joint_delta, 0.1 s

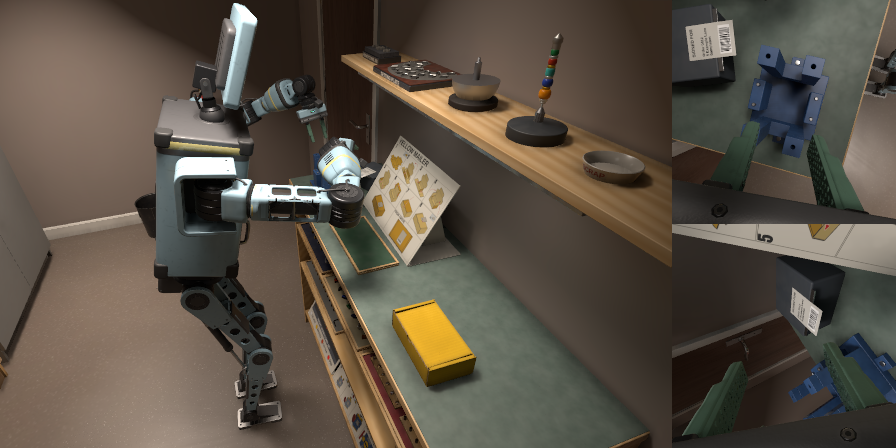R joints 96 16 -84 103 41 -48 139, 517 127 200, 54 68 -50, -32 -39 -87, 68. L joints 77 65 -40 113 93 -100 -44, 437 331 219, 17 -25 -95, -98 -6 -16, 44. Torso joints 488. Base. Camera 92 -1226 848, 21 81 -55, 96 -27 -3

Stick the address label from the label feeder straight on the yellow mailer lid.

R500501500502499500501500 L501500500501500500502500 B500518500
